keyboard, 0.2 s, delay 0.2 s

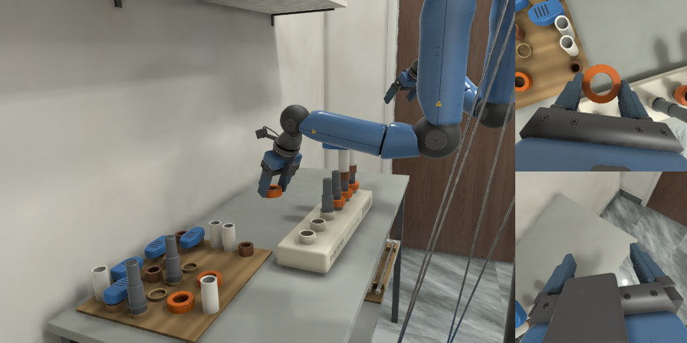R 535 172 1594, -23 71 67, 94 0 33, 94. L 25 349 1081, -27 89 36, 80 0 60, 59. Base. Camera 542, -1 27 96, 100 5 0

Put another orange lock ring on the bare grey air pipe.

L> d41 r16 w19 e2 x9
